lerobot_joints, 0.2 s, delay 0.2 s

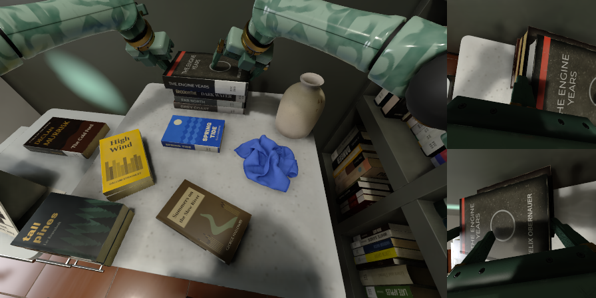R joints 113 2 -93 52 108 -66 64, 750 58 903, 43 38 -82, 18 -92 -34, 110. L joints 115 39 -98 69 112 -71 48, 760 264 882, 45 -18 -88, -8 -98 16, 0. Torso joints 165. Base. Head 9 52. Camera 241 12 1187, 60 9 -79, 15 -99 0
{"right_j1.pos": 113.4, "right_j2.pos": 2.3, "right_j3.pos": -93.1, "right_j4.pos": 52.5, "right_j5.pos": 108.0, "right_j6.pos": -65.7, "right_j7.pos": 64.3, "right_grip.pos": 100, "left_j1.pos": 115.3, "left_j2.pos": 39.0, "left_j3.pos": -97.9, "left_j4.pos": 68.7, "left_j5.pos": 111.7, "left_j6.pos": -71.1, "left_j7.pos": 47.9, "left_grip.pos": 0, "t1.pos": 165.2, "forward.pos": 0.0, "left.pos": 0.0, "turn_left.pos": 0.0, "pan.pos": 8.6, "tilt.pos": 51.6}

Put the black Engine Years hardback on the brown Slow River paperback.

{"right_j1.pos": 112.6, "right_j2.pos": 1.7, "right_j3.pos": -91.9, "right_j4.pos": 52.0, "right_j5.pos": 108.6, "right_j6.pos": -64.0, "right_j7.pos": 62.1, "right_grip.pos": 100, "left_j1.pos": 114.9, "left_j2.pos": 38.2, "left_j3.pos": -97.3, "left_j4.pos": 68.4, "left_j5.pos": 112.5, "left_j6.pos": -70.4, "left_j7.pos": 47.2, "left_grip.pos": 0, "t1.pos": 165.8, "forward.pos": -97.0, "left.pos": 1.3, "turn_left.pos": -0.1, "pan.pos": 8.6, "tilt.pos": 51.6}
